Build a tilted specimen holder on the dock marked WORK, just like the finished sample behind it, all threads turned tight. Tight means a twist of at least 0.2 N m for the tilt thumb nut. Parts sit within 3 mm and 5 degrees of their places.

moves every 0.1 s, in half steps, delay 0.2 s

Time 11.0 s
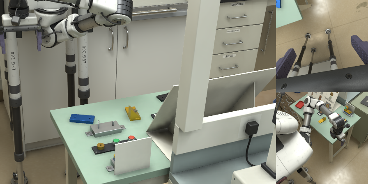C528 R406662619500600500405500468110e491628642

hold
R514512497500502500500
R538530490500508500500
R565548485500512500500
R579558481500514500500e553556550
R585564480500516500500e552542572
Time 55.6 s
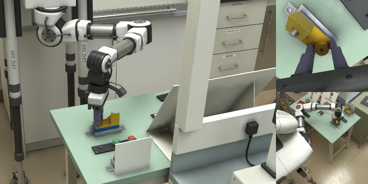C528 R476711584500600501493501400032e511659667

R501500502499388498500
R500498500500388500500
R499500498500386500500
R500500500500386500500
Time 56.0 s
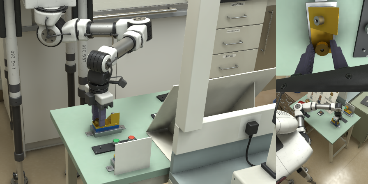C528 R476711584500600500565500424032e511656668

R500500500499388498500
R500500500497388499500e498490501
R500500500499388498500
R500500500498388501500
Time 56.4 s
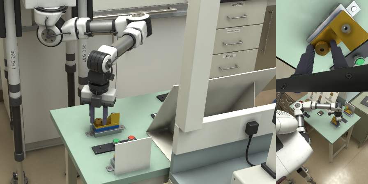C528 R476711584500600500600500493032e510652668

R500500500500388500500
R500500500500388500500
R500500500500388500500
R500500500499388498500
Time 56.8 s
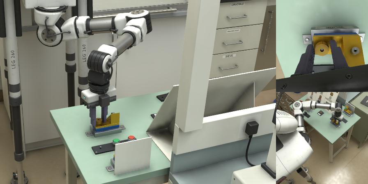C528 R476711584500600500576500565032e509649669

R500498500499386498500
R500498500500386500500
R500500500498388501500
R502500499499396498500
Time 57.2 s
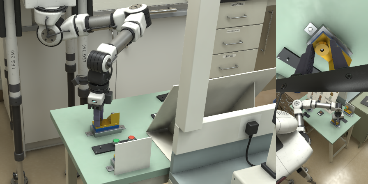C528 R476711584500600500507500600032e508644669

R500500500500432500500
R500498500500470500500
hold
R500500500500500500484
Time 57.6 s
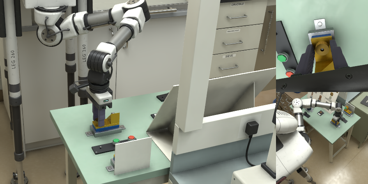C528 R476711584500600500451500587032e506638669

hold
hold
hold
hold
hold
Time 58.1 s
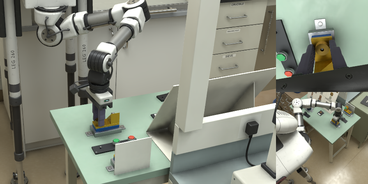C528 R476711584500600500450500586025e506638669

R500500500500508500500
R500500500500544500500
R500500500500584500500
R500500500500608500500e511532503
R500500500500612500500
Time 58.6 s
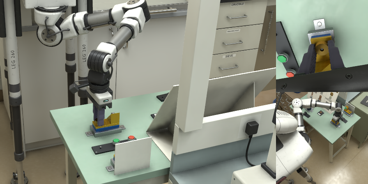C528 R476711584500600500459500591024e507639669

R500500500500612500500
R500500500501612502500
R500500500501612502500
R500500500500612500500
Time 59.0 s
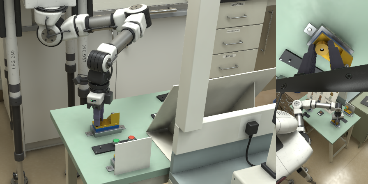C528 R476711584500600500534500594024e508645669

R500502500500612500500
R500502500500612500500e505528497
R500502500502614499500
R500502500502614499500
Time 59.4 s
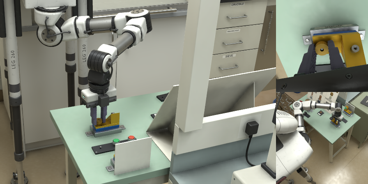C528 R476711584500600500590500543024e509649669

R500502500501612502500
R500502500501612502500
R500502500501612502500
R500502500500614500500
